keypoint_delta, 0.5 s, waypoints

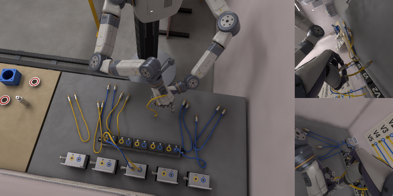R 78 983 388, 0 100 0, 59 0 -81, 66, tips 15 -8 124, 15 101 125, 6 43 74, -10 40 66, -21 39 60. L 34 1072 398, -46 31 -83, 87 0 -49, 0, tips 18 -35 105, 19 -55 108, 6 -45 63, -10 -43 56, -22 -41 51. Base. Camera 1184, -1 92 38, 100 1 0

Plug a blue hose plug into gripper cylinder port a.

R500499500498501504503501497t500500500i500500500m501500500r500500499l501500500 L583466537496517510497517511t503481489i504520485r500500500l501500501
